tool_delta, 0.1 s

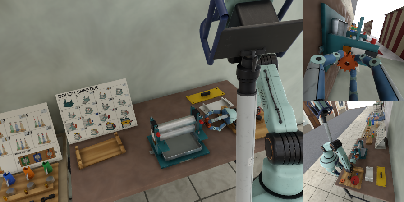R 235 865 1011, -96 5 -29, -13 -95 27, 37, tips 0 -35 146, 9 5 146, -30 16 146. Base. Camera 978, -5 57 82, 100 10 0

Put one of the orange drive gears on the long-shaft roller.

R500500508501500498485t500517494i483487487m518488493
